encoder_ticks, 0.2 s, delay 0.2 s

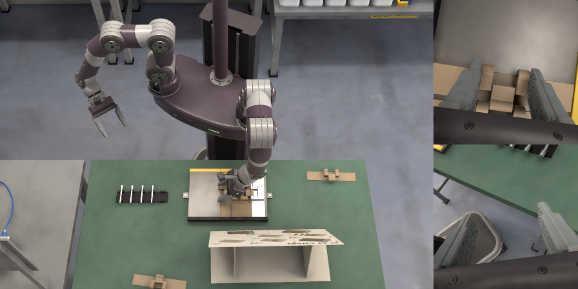R joints 65 -7 86 75 -138 -68 -157, 269 -307 116, 37 67 -64, 88 -48 0, 77. L joints 26 28 42 123 108 34 -23, 301 173 34, 23 -49 -84, -91 -42 0, 57. Torso joints 757. Base. Camera 1042 543 1775, -46 -24 -86, -43 90 -2
2786,1966,3024,2897,478,1271,260,77,2345,2362,2523,3447,3274,2439,1790,57,757,0,0,2048

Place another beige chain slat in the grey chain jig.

2786,1965,3025,2898,478,1272,259,77,2369,2368,2516,3449,3249,2432,1792,45,757,0,0,2048
